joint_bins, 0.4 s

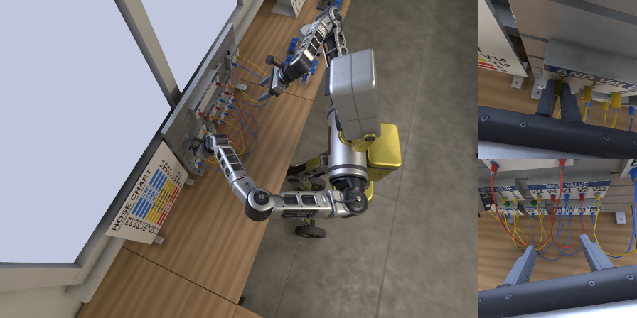R joints 145 62 -109 138 -89 82 -105, 379 -211 348, 64 -1 -77, -1 -100 0, 70. L joints 101 15 -107 74 -107 53 -126, 640 22 204, 62 -16 -77, -25 -97 0, 12. Torso joints 362. Base. Camera 330 456 1155, 11 -39 -91, -99 -14 -6

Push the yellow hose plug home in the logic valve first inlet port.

129 128 129 129 129 129 129 163 130 132 127 137 125 129 134 0 128 128 128 128
